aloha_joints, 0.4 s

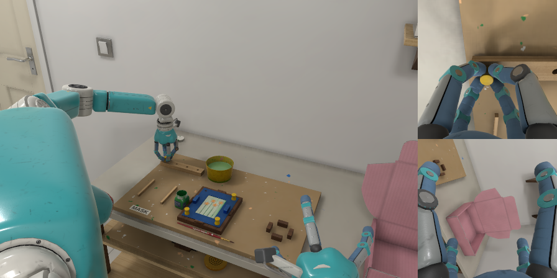R joints 14 47 19 125 94 -65 46, 438 -284 361, 59 78 -22, 78 -48 40, 126, tips 0 -73 123, 72 0 123, 0 72 123, -72 0 123. L joints 35 72 -42 77 -101 79 4, 449 544 51, 0 1 -100, 100 -9 0, 11, tips 0 11 123, 12 0 124, 0 -13 124, -12 0 124. Torso joints 478. Base. Camera 104 -590 771, 37 80 -48, 91 -41 1
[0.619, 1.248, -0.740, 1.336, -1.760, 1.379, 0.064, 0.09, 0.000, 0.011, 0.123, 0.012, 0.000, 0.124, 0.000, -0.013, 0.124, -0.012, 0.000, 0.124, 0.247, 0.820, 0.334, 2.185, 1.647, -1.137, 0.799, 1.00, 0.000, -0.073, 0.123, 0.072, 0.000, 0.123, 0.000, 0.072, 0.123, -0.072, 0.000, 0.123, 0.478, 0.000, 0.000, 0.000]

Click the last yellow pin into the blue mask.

[0.662, 1.275, -0.729, 1.416, -1.745, 1.445, 0.136, 0.00, 0.000, -0.001, 0.116, -0.008, 0.000, 0.112, 0.000, 0.005, 0.113, 0.007, 0.000, 0.112, 0.248, 0.819, 0.334, 2.184, 1.647, -1.137, 0.798, 1.00, 0.000, -0.073, 0.123, 0.072, 0.000, 0.123, 0.000, 0.072, 0.123, -0.072, 0.000, 0.123, 0.478, 0.000, 0.000, 0.000]
